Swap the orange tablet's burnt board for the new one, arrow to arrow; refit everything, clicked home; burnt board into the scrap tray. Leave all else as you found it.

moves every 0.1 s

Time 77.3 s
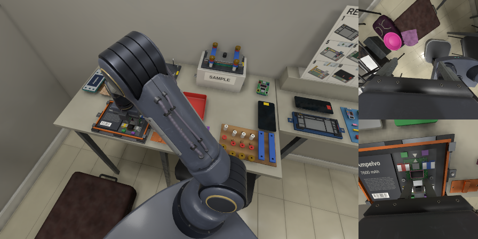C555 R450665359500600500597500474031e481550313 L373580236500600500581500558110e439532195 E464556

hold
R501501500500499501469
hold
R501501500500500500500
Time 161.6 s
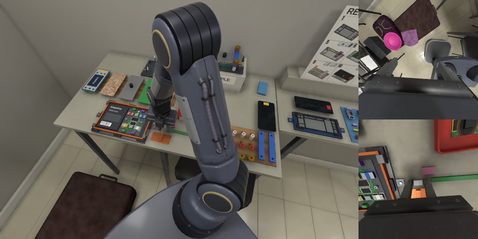C555 R485668352500600500597500475030e504541318 L373580236500600500581500558110e439532195 E464556

hold
R500500500500500500470
hold
R501499499
hold
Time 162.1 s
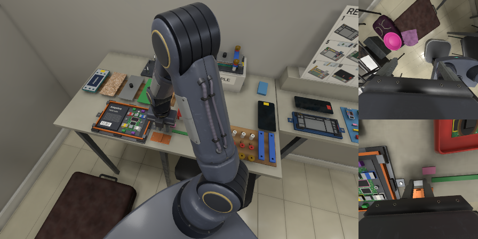C555 R485668352500600500597500475023e504541318 L373580236500600500581500558110e439532195 E464556

hold
hold
R501498500
R501494500
R499485500
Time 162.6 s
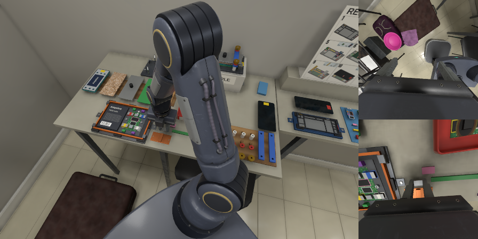C555 R485666352500600500597500475023e504541317 L373580236500600500581500558110e439532195 E464556

R495475500
R484472503
R468479506
R455490508
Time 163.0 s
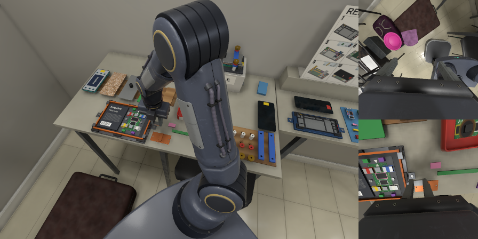C555 R476657354500600500597500475023e505538312 L373580236500600500581500558110e439532195 E464556

R449497509
R448500510
R450503509
R459508507
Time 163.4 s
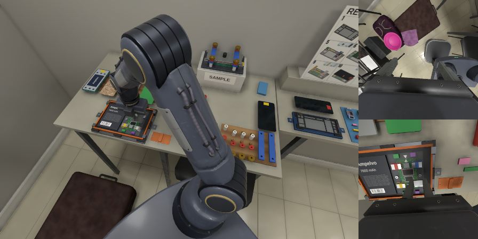C555 R455658358501600500597499475023e492544314 L373580236500600500581500558110e439532195 E464556

R474514504
R489514502
hold
hold
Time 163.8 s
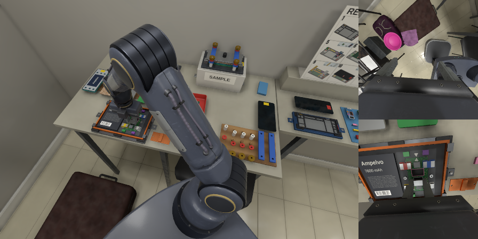C555 R450662359500600500597500475023e486549315 L373580236500600500581500558110e439532195 E464556

R502499500
hold
R501501500
R501504500
R502505500
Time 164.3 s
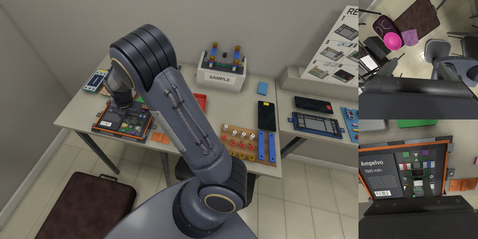C555 R450663359500600500597500475023e486549316 L373580236500600500581500558110e439532195 E464556

R502504500
R501502500
R501502500
R501501500500500500510
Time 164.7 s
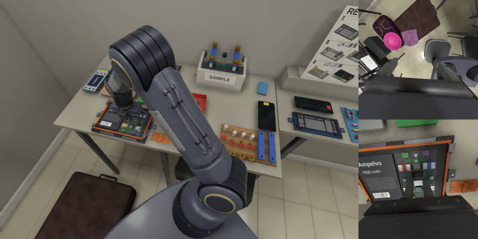C555 R450664359500600500597500475023e485550317 L373580236500600500581500558110e439532195 E464556

R501500500500500500508
hold
hold
hold
hold
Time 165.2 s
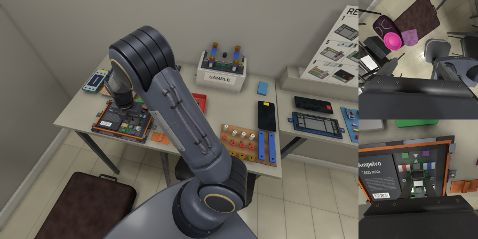C555 R450665359500600500597500475033e485550317 L373580236500600500581500558110e439532195 E464556

R501497499
R501493499
R501491499
R501493500
